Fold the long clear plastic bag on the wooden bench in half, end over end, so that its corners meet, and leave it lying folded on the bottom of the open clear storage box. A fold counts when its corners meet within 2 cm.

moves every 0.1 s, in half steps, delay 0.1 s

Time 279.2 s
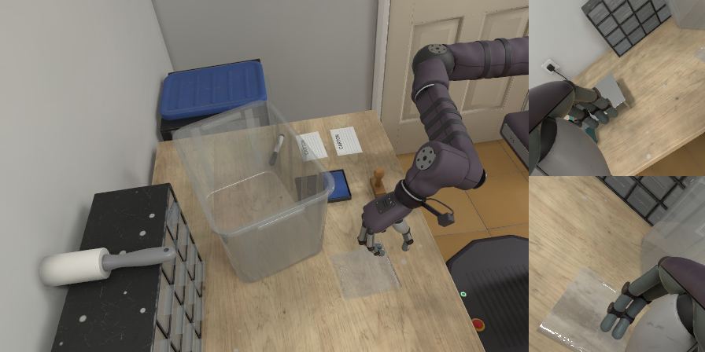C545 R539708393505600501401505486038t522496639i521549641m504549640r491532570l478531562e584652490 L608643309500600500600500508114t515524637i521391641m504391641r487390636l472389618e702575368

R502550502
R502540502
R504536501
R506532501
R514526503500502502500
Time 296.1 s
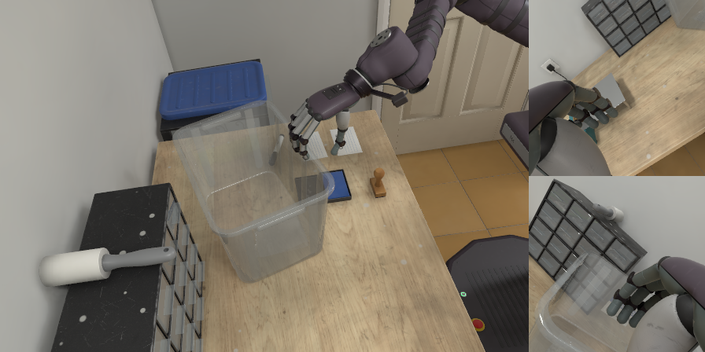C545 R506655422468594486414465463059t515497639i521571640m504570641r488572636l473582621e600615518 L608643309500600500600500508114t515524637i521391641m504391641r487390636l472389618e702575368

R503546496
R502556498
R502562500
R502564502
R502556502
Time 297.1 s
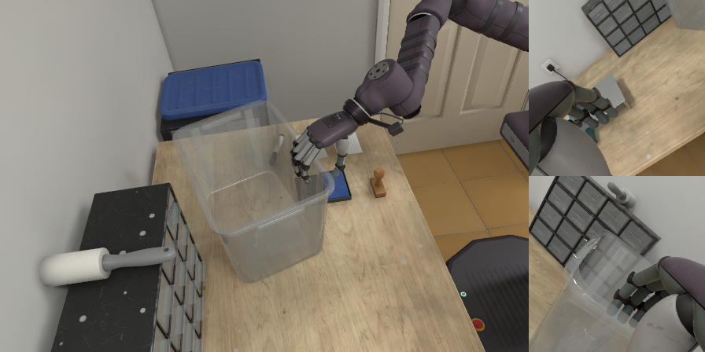C545 R506672422469594487413466463059t515497639i521571640m504570641r488572636l473582621e596623519 L608643309500600500600500508114t515524637i521391641m504391641r487390636l472389618e702575368

hold
Rt500512501i501492502m500491502r499490501l499486500
Rt499529502r498491502l497486500
Rt500533501i501491501m500489500r498490501l498487500
Rt502533496i499487498m500487497r500489499l500489500
Rt503522495i499487497m501487496r502488498l501490500
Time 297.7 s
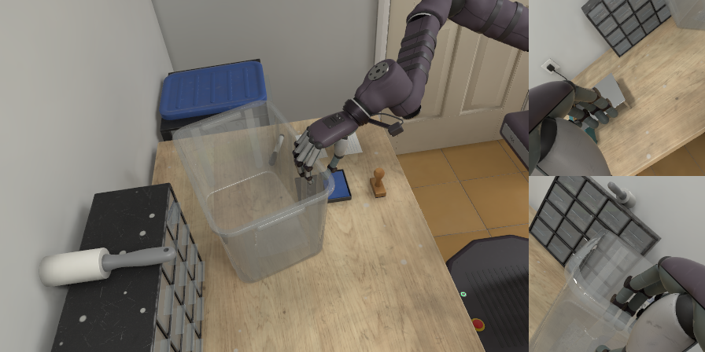C545 R506672422469594487413466463012t515531640i522559642m504557641r486560638l471566621e596623519 L608643309500600500600500508114t515524637i521391641m504391641r487390636l472389618e702575368

Ri499487497m501490497r502490498l501489499
Rt502513495i499493498m500494498r501495499l501489498
Rt502518493i499491497m500490497r501496499
R504498501t502523490i498489495m500487495r501495499l502491498
Rt503528487i498486494m501486494r501494498l502489497
Rt503532485i498485493m501485492r501493498l502489497
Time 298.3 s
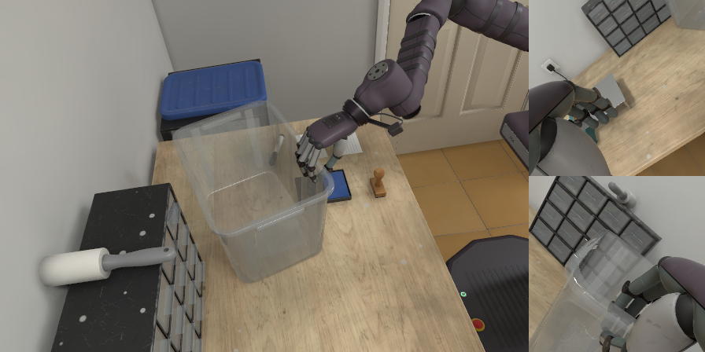C545 R506672422469594487413466463000t516537638i521550640m503549640r488551637l472554620e596623519 L608643309500600500600500508114t515524637i521391641m504391641r487390636l472389618e702575368

Rt504535483i498484492m502485490r500493497l502488495
Rt504535481r500494497l502486494
hold
R500498512499498504500
R492498529497490506500
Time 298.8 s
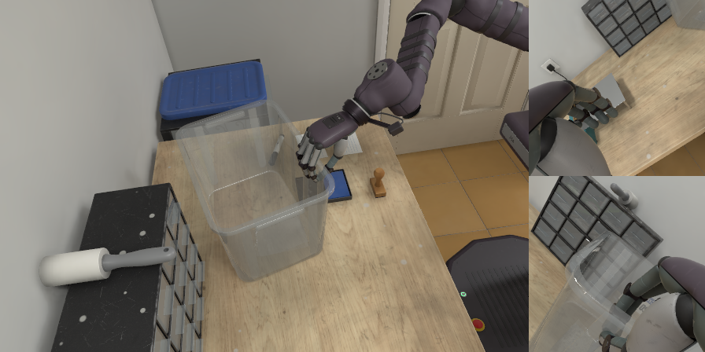C545 R506672421470594486414467462000t517536638i519548640m507548639r487548636l473550620e596622519 L608643309500600500600500508114t515524637i521391641m504391641r487390636l472389618e702575368

R484498550496482509500
R478498565494476509500t504535481i502497498m498499498r501505501l499502500
R476498571494476509500t503535482i502496497r502509502l498505500
R474498570495478507500t501532484i502492495m498497497r502511503l497507501
R473496570495482505500t498522489i499483492m498491495r500503501l497504500
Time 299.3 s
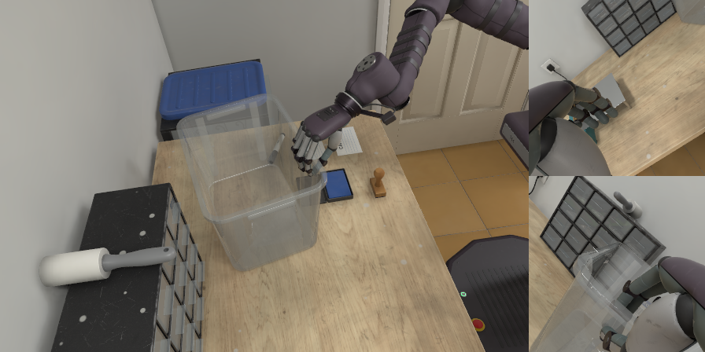C545 R503673429468593481421463451000t519543636i522555641m506552640r488551636l472551619e599623527 L608643309500600500600500508114t515524637i521391641m504391641r487390636l472389618e702575368

R469496567497484504500t496517492i498483493m499485493r499496499l499500500
R467496567498488502500t494516493l502497500
R465494565500490502500e514474501
R463496564e511474494
R460494564500494502500t498516494m502495498r500499500l501498500e505486495
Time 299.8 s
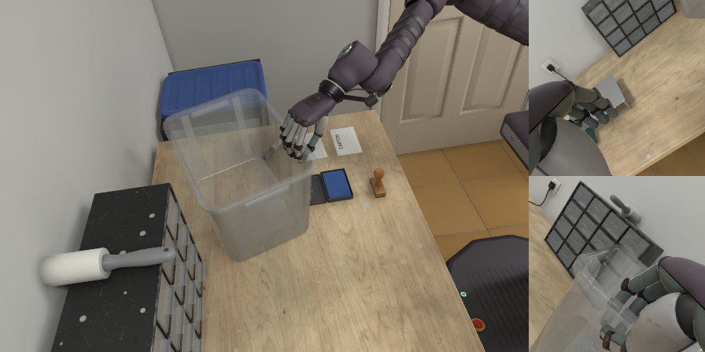C545 R498673441469592475428460444000t519541637i523554641m503550640r488551636l472552619e603620531 L608643309500600500600500508114t515524637i521391641m504391641r487390636l472389618e702575368

R458494561t497514495m502493496
R454496561t496513495m502490494
R453496554t494513495m500487492l500497499
R448496547500502500500t493513495i498488494m499486490l500496498
R448496539500506500500t491513495m499484490l500496497
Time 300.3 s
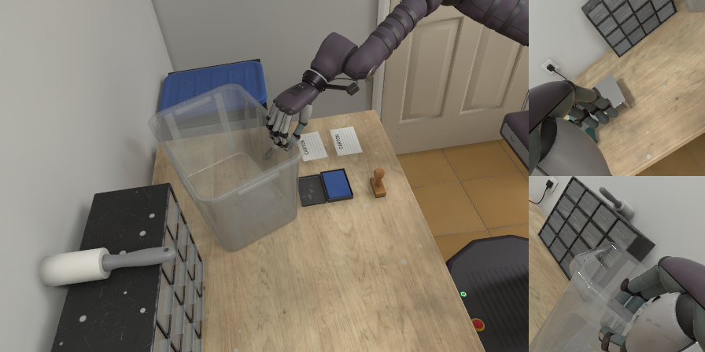C545 R488673453469591474430460441000t519539638i523552640m505549640r488550636l473551620e602624532 L608643309500600500600500508114t515524637i521391641m504391641r487390636l472389618e702575368

R447498531500510500500
R459498521500512502500t498513496m502498499l500499500
R473498513t500513496i498488494m503498498l501499501
R488498508502506502500t499511496i497487493m503496497
R495498503t498510497m502494495l502496499
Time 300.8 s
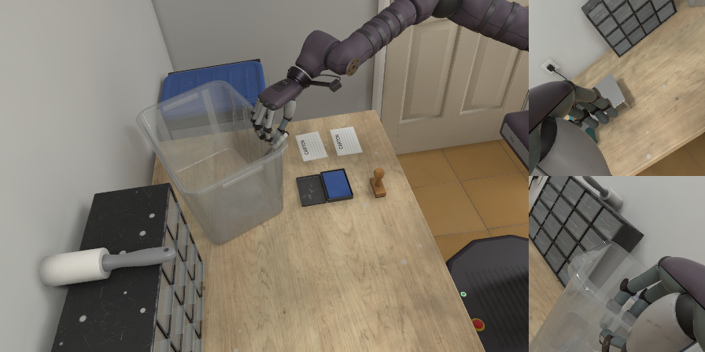C545 R480672458468592475427460445000t518538638i525551640m503549640r488550636l473552620e599627529 L608643309500600500600500508114t515524637i521391641m504391641r487390636l472389618e702575368

Rt496510497m502492494l501494498
Rt495511497m502490494l501493497
R498498502
R486500497500510500500
R471500491500518500500
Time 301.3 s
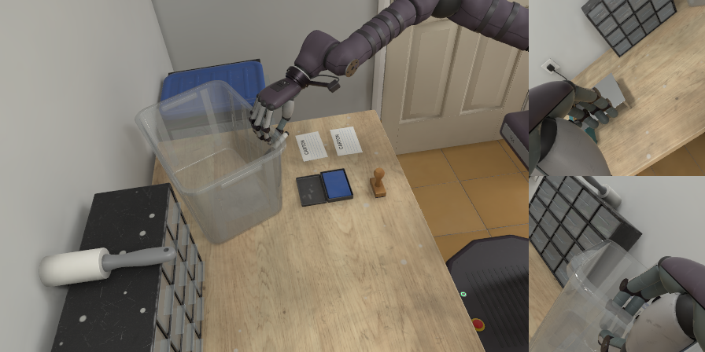C545 R479672458468592476427460445000t518536638i524550639m506548639r488550636l474550620e598627528 L608643309500600500600500508114t515524637i521391641m504391641r487390636l472389618e702575368

R456500484500526502500
R447500478500530502500t497511497i497488493m498499500l498500499e478488431
R444500473500532502500t496511497i497488493l498500498
R443500467500532502500t495511497i497487493m498498500l498499498
R444500463500530502500t494511497m498496498l500496497
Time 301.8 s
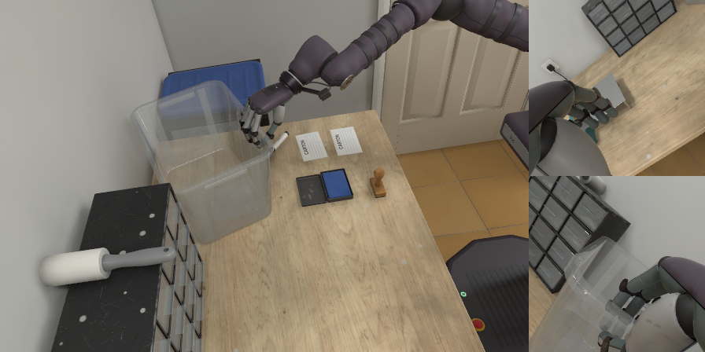C545 R471672455465592482418461458000t517535638i524548638m504549639r488550636l471553620e594625515 L608643309500600500600500508114t515524637i521391641m504391641r487390636l472389618e702575368

R446500461499530504500t494511497m499494497l501493497
R452500464499526504500m500494496l503490496
R457500468501524506500
R462500473499522506500t500512497m502500499l502497500
R466502473499520508500t500511497i496488493l502495500
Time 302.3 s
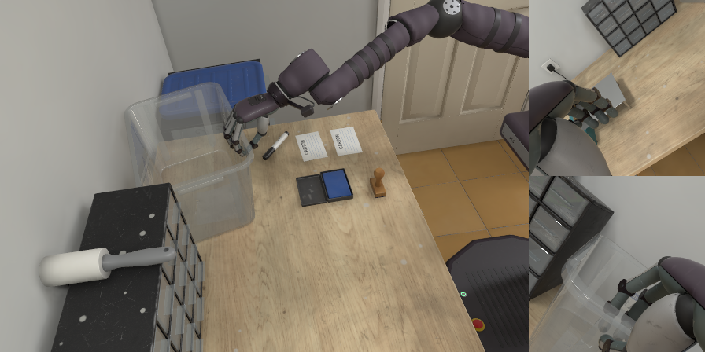C545 R461672448462592488412460474000t515532639i524546638m502547638r488550636l472552619e589629501 L608643309500600500600500508114t515524637i521391641m504391641r487390636l472389618e702575368

R468502474499518508500m502500499l502493499
R470502474500518508500t499510498m502499499l502490497
R470502476501518506500t498510498m502498499l501489495
R474502477499516506500t496511498
R481504484499512506500
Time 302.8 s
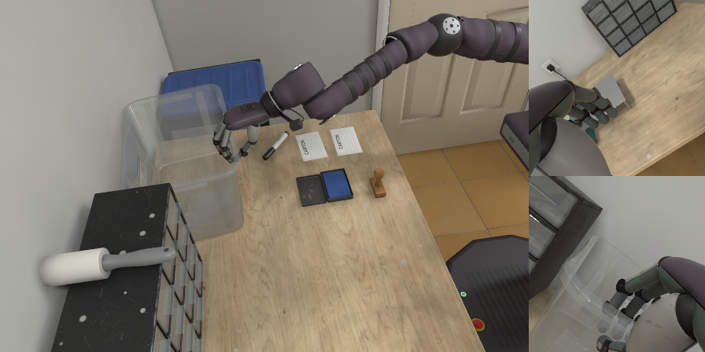C545 R454672443457590493411457484000t517530640i525544637m506547638r488550636l473551621e587636488 L608643309500600500600500508114t515524637i521391641m504391641r487390636l472389618e702575368

hold
hold
hold
R498504500
hold
Rt501480500i502509500m498511501r501509499l501509500
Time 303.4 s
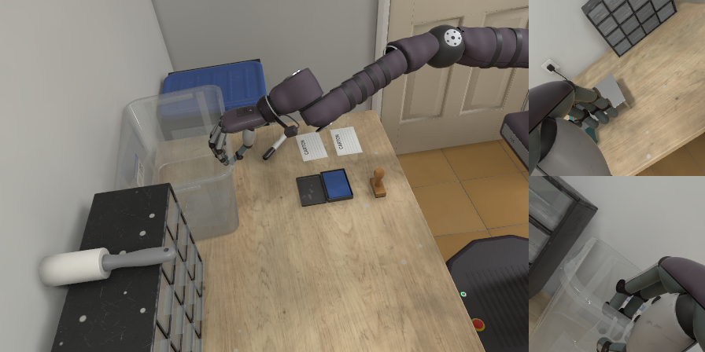C545 R452672442456590493411455487001t516529640i525544637m506546638r488550636l473551621e587637486 L608643309500600500600500508114t515524637i521391641m504391641r487390636l472389618e702575368

Rt504472500i500509500m498510500l502512502
Rt508473500i500509500m498510501r501509499l502514503
Rt502484499i500512502m499512502r500511501l501514502
Rt497495499i499514503m500513502r499512501l499510500
Rt494499499i499515503m500513501r499512501l499509499
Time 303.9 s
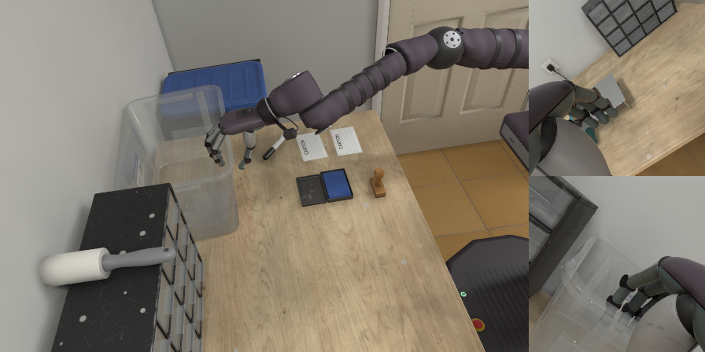C545 R452672442455589494412455488044t520500640i525557638m504562639r489564635l475568623e587638485 L608643309500600500600500508114t515524637i521391641m504391641r487390636l472389618e703575368

Rt496501500i497515502m500512501r499510500l498509498
Rt498501500i497511501l499510498
hold
hold
Ri499501500
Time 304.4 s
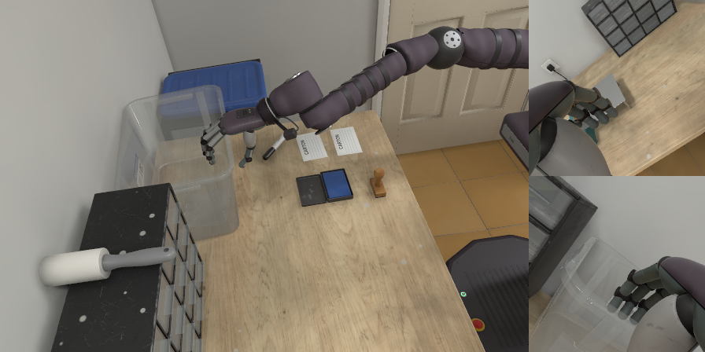C545 R452672442455589494412455488060t515501639i522576640m504576641r488577636l473581621e587638485 L608643309500600500600500508114t515524637i521391641m504391641r487390636l472389618e703575368

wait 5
R506498503
hold
R504498503
hold
hold
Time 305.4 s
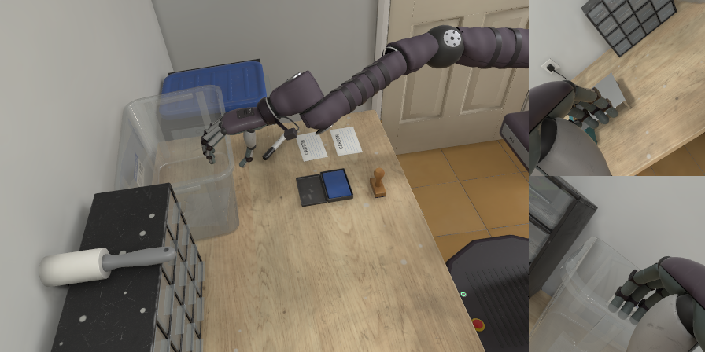C545 R452672442455589494412455488060t515501639i521576640m504577641r488577636l473582620e587637486 L608643309500600500600500508114t515524637i521391641m504391641r487390636l472389618e703575368

hold
R504478503
R504454503499500504500
R506426503499500506500
R509410504499500508500
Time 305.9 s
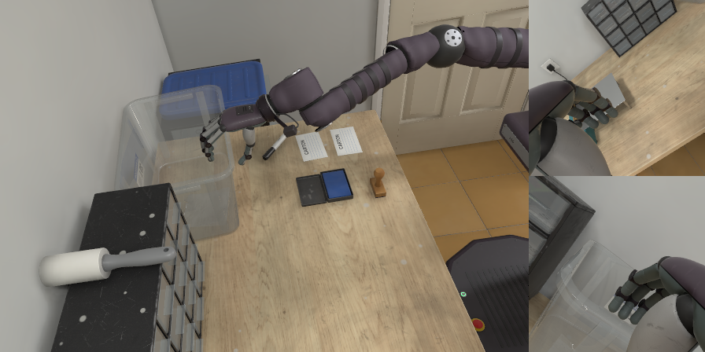C545 R452669441454589494412454488060t515501639i521576640m504577641r488577636l473582620e587637485 L608643309500600500600500508114t515524637i521391641m504391641r487390636l472389618e702575368

R529410506e514444535
R553420510
R586442516500500498500
R612462521501500496500
R632478523500500492500
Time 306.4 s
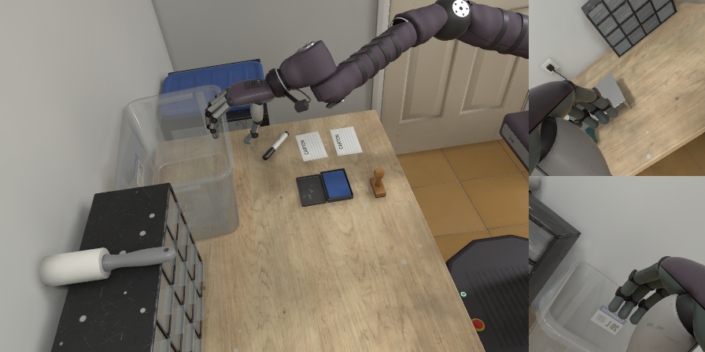C545 R463653443452588494413452488060t515501639i521577640m504577641r488577636l473582620e593619499 L608643309500600500600500508114t515524637i521391641m504391641r487390636l472389618e702575368

R644488525500500490500
R648494526501502484500e578410582
R648498526502502478500
R648500524503504472500
R646502524504504470500
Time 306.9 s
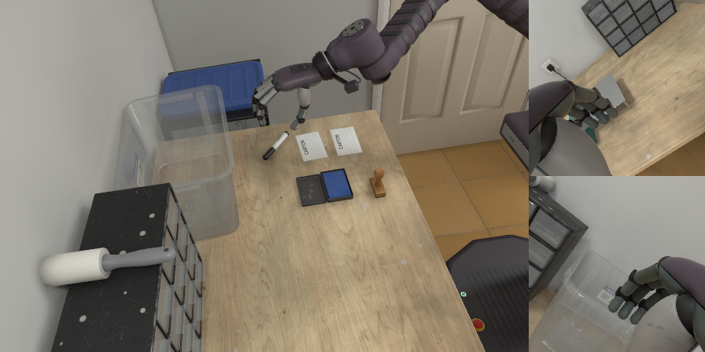C545 R491651448461592495409460489060t515501639i521577640m504577641r488577636l473582620e609601515 L608643309500600500600500508114t515524637i521391641m504391641r487390636l472389618e702575368

R644502523504506470500
R638504524503506472500
R616504520502504476500
R591504515504502480500
R557502511
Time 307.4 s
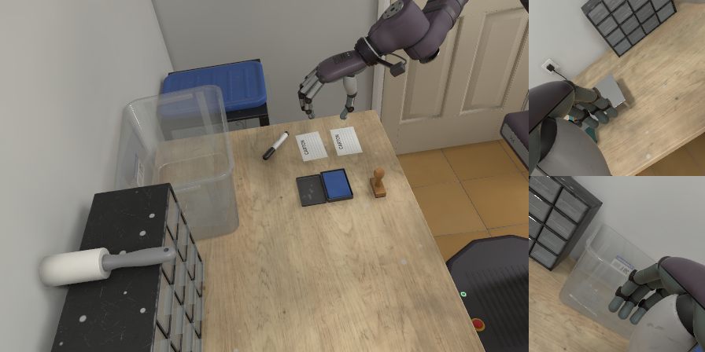C545 R518652452476597498403476492060t515501639i521577640m504577641r488577636l473582620e625588519 L608643309500600500600500508114t515524637i521391641m504391641r487390636l472389618e702575368

hold
hold
hold
hold
hold
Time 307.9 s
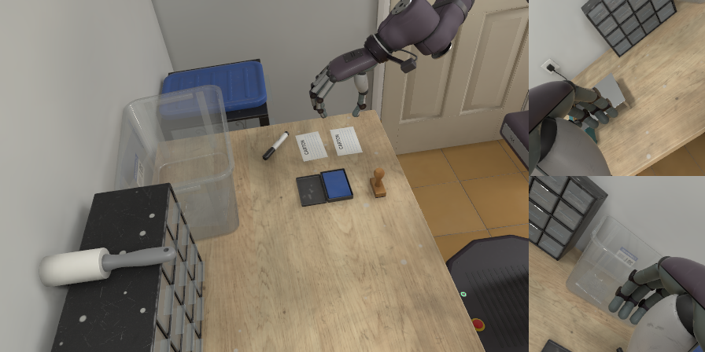C545 R521652452479598499403479492060t515501639i521577640m504577641r488577636l473582620e627586519 L608643309500600500600500508114t515524637i521391641m504391641r487390636l472389618e702575368

hold
hold
hold
hold
hold
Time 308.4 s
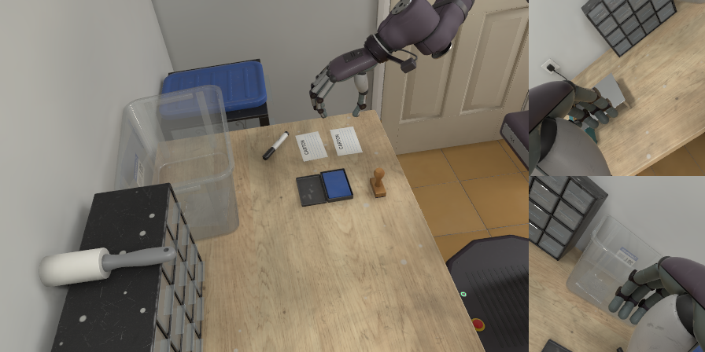C545 R521652452480598499402479492060t515501639i521577640m504577641r488577636l473582620e627586519 L608643309500600500600500508114t515524637i521391641m504391641r487390636l472389618e702575368

hold
hold
hold
hold
hold
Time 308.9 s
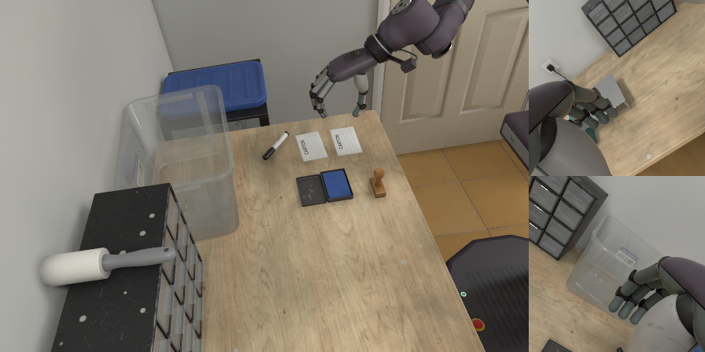C545 R521652452480598499402479492060t515501639i521577640m504577641r488577636l473582620e627586519 L608643309500600500600500508114t515524637i521391641m504391641r487390636l472389618e702575368

done
